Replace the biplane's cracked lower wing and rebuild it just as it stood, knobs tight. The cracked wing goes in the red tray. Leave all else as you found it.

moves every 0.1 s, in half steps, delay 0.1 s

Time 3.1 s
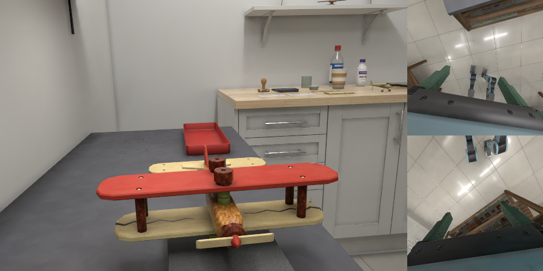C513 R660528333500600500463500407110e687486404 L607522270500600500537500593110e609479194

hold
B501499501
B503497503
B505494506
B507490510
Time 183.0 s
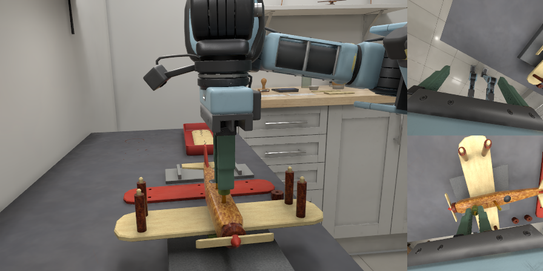C513 R506539351499600500488500599015e520492426 L555522292500600500464500593110e608479238

R500510500
hold
hold
R500502500500500500513
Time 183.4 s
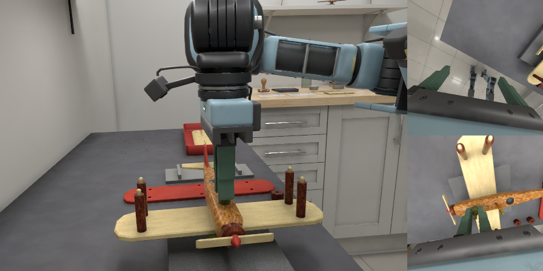C513 R506542351499600500488500599015e520493426 L555522292500600500464500593110e608479238

hold
hold
hold
R500492500
R500474500
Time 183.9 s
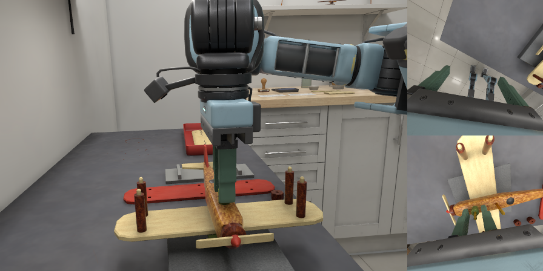C513 R506542351499600500488500599028e520493426 L555522292500600500464500593110e608479238

R500452506
R502430514
R503430537
R505452567e511474562
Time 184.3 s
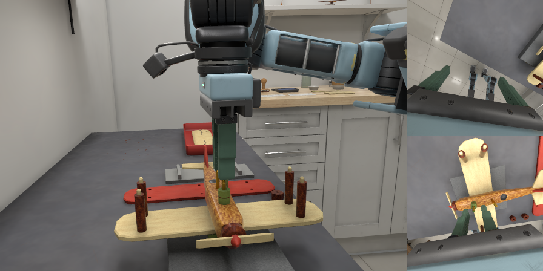C513 R506532352499600500488500599028e520488427 L555522292500600500464500593110e608479238

R506482595500500500503
R508510613
R508528618
R507536621
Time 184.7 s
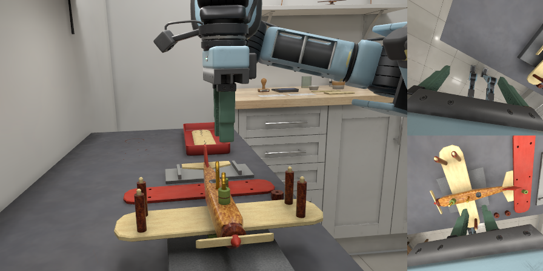C513 R507526368499600500488500599031e524487445 L555522292500600500464500593110e608479238

R509534620
R507534621
R506540617e563528599
R508552613e568528590
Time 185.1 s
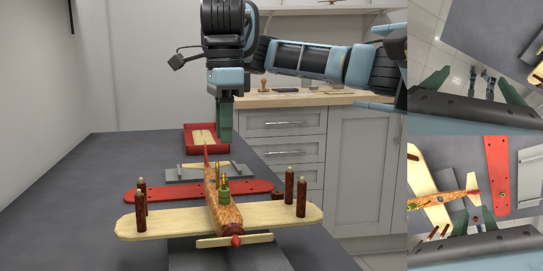C513 R509534398499600500488500599031e533494470 L555522292500600500464500593110e608479238

R506568593e562530571
R504586565
R502582538
R502562517
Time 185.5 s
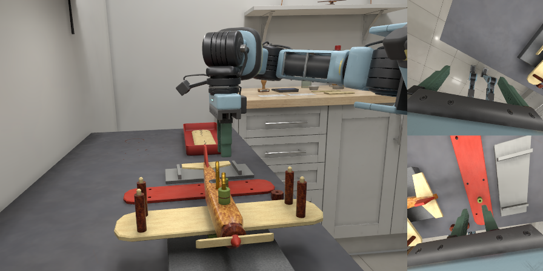C513 R510549418499600500488500599031e547501486 L555522292500600500464500593110e608479238

R501536504
R500514500
hold
hold
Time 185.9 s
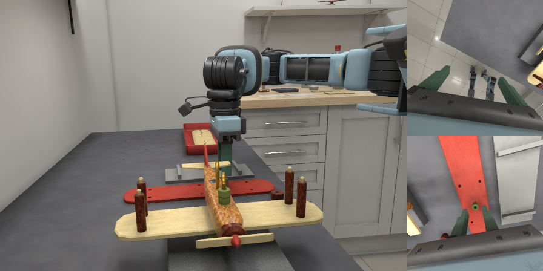C513 R511559421499600500488500599031e548504488 L555522292500600500464500593110e608479238

R500512500
R497526500
R498530501
R500524500
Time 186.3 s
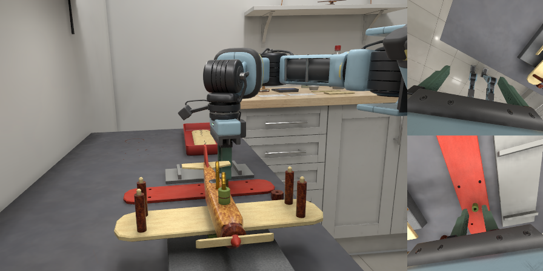C513 R510561421499600500488500599031e548504487 L555522292500600500464500593110e608479238

hold
R500504500
hold
R500500500500500500479
hold
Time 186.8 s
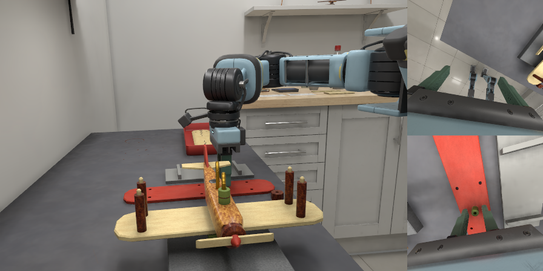C513 R510565421499600500488500599031e548505487 L555522292500600500464500593110e608479238

hold
hold
hold
R500500500500500500494
R500500500500500500504
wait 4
R500484500
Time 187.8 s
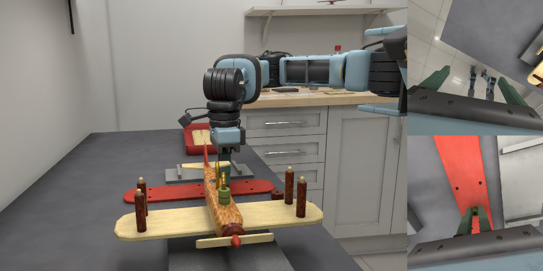C513 R510565421499600500488500599015e548505487 L555522292500600500464500593110e608479238

R500464497
R499440493
R498420486
R498410467e472468474
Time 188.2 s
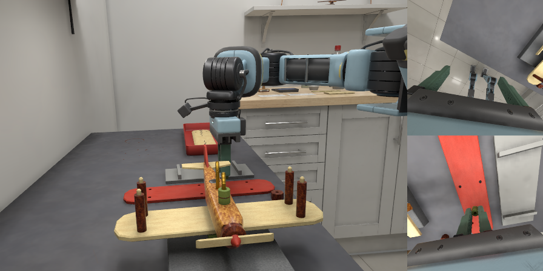C513 R510557420499600500488500599015e548504487 L555522292500600500464500593110e608479238

R497410444e458462455 Le500498500
R494424423e446462438
R494446407
R493462397
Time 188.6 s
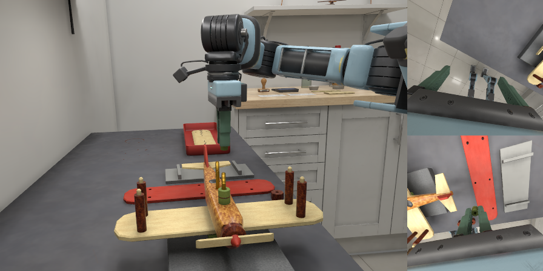C513 R509538409499600500488500599015e539496478 L555523292501600500464500593110e608479238

R493476392500500500500
R492480390
R493482392e461474401
R493484400
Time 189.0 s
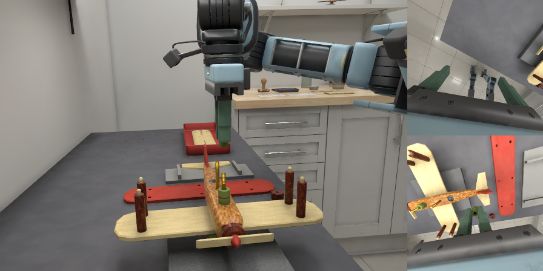C513 R508531385500600501488499599015e527491457 L555522292500600500464500593110e608479238

R493484410
R496490435
R497494460
R497498481
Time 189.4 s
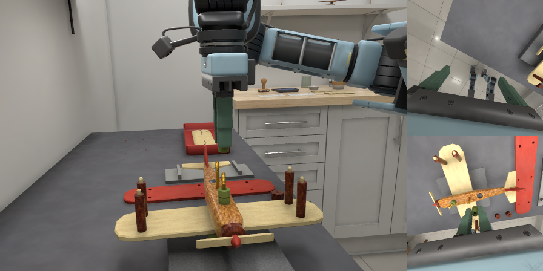C513 R506528366499600501488499599015e522487439 L555522292500600500464500593110e608479238

hold
R500500500
hold
hold
R493506501
